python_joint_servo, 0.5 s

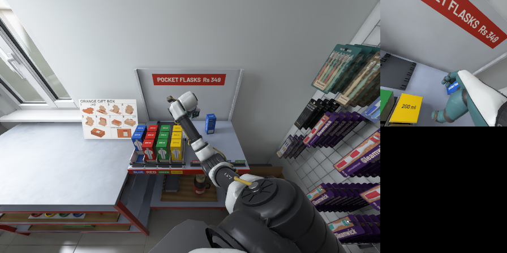R joints 34 23 91 -5 -98 50, 538 -452 196, 8 5 -100, 53 -85 0, 70, tips 16 4 125, 24 89 126, 6 89 126, -10 40 66, -22 39 60. Torso joints 422. Base. Head -40 40. Camera 59 -59 674, 58 -49 -65, -64 -77 0
arm.servo_j([0.589, 0.410, 1.588, -0.085, -1.705, 0.865])
arm.gripper.move(0.070)
arm.move_thumb(0.016, 0.004, 0.125)
arm.move_index(0.024, 0.089, 0.126)
arm.move_middle(0.006, 0.089, 0.126)
arm.move_ring(-0.010, 0.040, 0.066)
arm.move_little(-0.022, 0.039, 0.060)
torso.move(0.422)
base.move(0.000, 0.000, 0.000)
head.move(-0.697, 0.701)

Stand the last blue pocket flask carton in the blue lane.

arm.servo_j([0.656, 0.544, 1.288, -0.166, -1.642, 1.405])
arm.move_ring(-0.010, 0.040, 0.065)
arm.move_little(-0.021, 0.039, 0.060)
head.move(-0.695, 0.701)
